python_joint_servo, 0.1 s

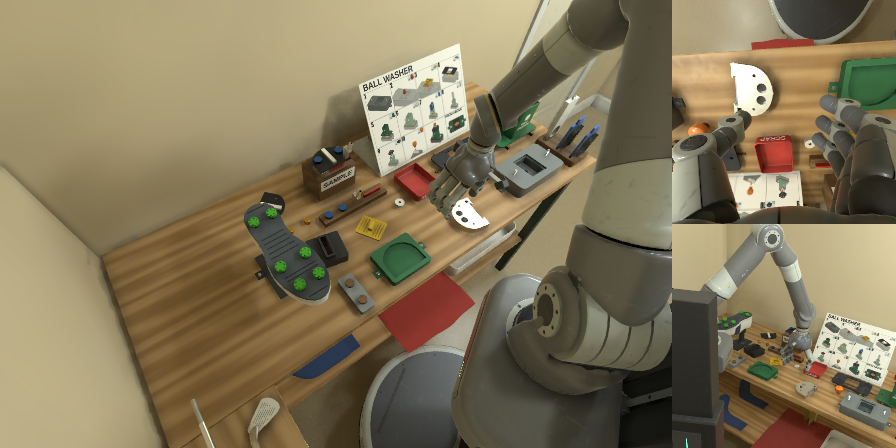R joints 69 32 9 120 -18 33 -117, 280 -397 130, 0 1 -100, 55 84 0, 88, tips 0 -57 176, 30 55 178, 0 55 178, -30 55 178. Torso joints 845. Base. Camera 271 315 875, 28 -52 -81, -88 -48 0
arm.servo_j([1.207, 0.567, 0.161, 2.102, -0.323, 0.567, -2.049])
arm.gripper.move(0.088)
arm.move_thumb(0.000, -0.057, 0.176)
arm.move_index(0.030, 0.055, 0.178)
arm.move_middle(0.000, 0.055, 0.178)
arm.move_ring(-0.030, 0.055, 0.178)
torso.move(0.845)
base.move(0.000, 0.000, 0.000)

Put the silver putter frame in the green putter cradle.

arm.servo_j([1.250, 0.662, 0.126, 2.050, -0.322, 0.510, -2.044])
arm.gripper.move(0.090)
arm.move_thumb(0.000, -0.058, 0.175)
